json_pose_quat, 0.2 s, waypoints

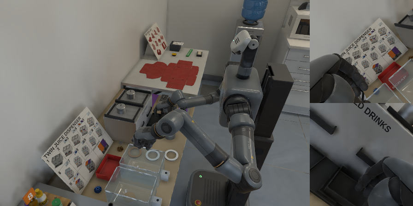R 503 -157 66, 7 0 -100, 100 -4 7, 29, tips 17 24 124, 26 69 125, 6 69 125, -13 40 67. L 451 429 376, 8 -1 -100, -98 18 -9, 17, tips 17 -30 123, 25 -64 124, 6 -63 125, -13 -40 66. Base. Camera 246 1094 1115, 19 -79 -59, -97 -24 1
{"right": {"position": [0.503, -0.157, 0.066], "rotation": [0.025, 0.721, 0.692, 0.023], "gripper": 0.029, "thumb": [0.017, 0.024, 0.124], "index": [0.026, 0.069, 0.125], "middle": [0.006, 0.069, 0.125], "ring": [-0.013, 0.040, 0.067]}, "left": {"position": [0.451, 0.429, 0.376], "rotation": [0.028, -0.640, 0.767, -0.033], "gripper": 0.017, "thumb": [0.017, -0.030, 0.123], "index": [0.025, -0.064, 0.124], "middle": [0.006, -0.063, 0.125], "ring": [-0.013, -0.040, 0.066]}, "base": [0.000, 0.000, 0.000]}

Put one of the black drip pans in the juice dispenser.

{"right": {"position": [0.502, -0.157, 0.047], "rotation": [0.022, 0.719, 0.694, 0.026], "gripper": 0.019, "thumb": [0.017, 0.029, 0.124], "index": [0.025, 0.064, 0.125], "middle": [0.006, 0.065, 0.125]}, "left": {"ring": [-0.013, -0.040, 0.067]}}
